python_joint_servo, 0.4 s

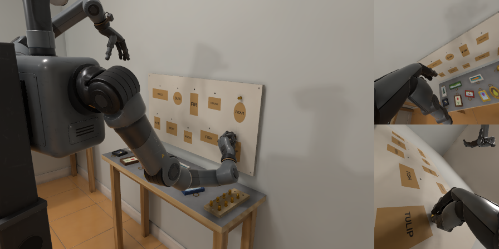R joints 21 11 10 47 -21 60 -25, 705 -334 230, 97 -19 16, 3 73 69, 0, tips 17 41 121, 24 57 125, 6 56 124, -14 43 56. L joints 85 77 -39 103 -96 98 -136, 498 171 586, 0 0 -100, -100 0 0, 96, tips 17 13 122, 29 -106 123, 6 -107 125, -18 -107 121. Torso joints 688. Base. Camera -380 -667 596, 85 46 -26, 48 -88 2
right.servo_j([0.375, 0.188, 0.175, 0.813, -0.360, 1.052, -0.439])
right.gripper.move(0.000)
right.move_thumb(0.017, 0.041, 0.121)
right.move_index(0.024, 0.057, 0.125)
right.move_middle(0.006, 0.056, 0.124)
right.move_ring(-0.014, 0.043, 0.056)
left.servo_j([1.488, 1.346, -0.676, 1.800, -1.669, 1.718, -2.365])
left.gripper.move(0.096)
left.move_thumb(0.017, 0.013, 0.122)
left.move_index(0.029, -0.106, 0.123)
left.move_middle(0.006, -0.107, 0.125)
left.move_ring(-0.018, -0.107, 0.121)
torso.move(0.688)
base.move(0.000, 0.000, 0.000)

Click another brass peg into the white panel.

right.servo_j([0.350, 0.182, 0.175, 0.859, -0.368, 1.036, -0.433])
right.gripper.move(0.003)
right.move_thumb(0.017, 0.038, 0.122)
right.move_index(0.024, 0.059, 0.125)
right.move_middle(0.006, 0.057, 0.124)
right.move_ring(-0.013, 0.043, 0.056)
base.move(0.001, 0.000, 0.000)
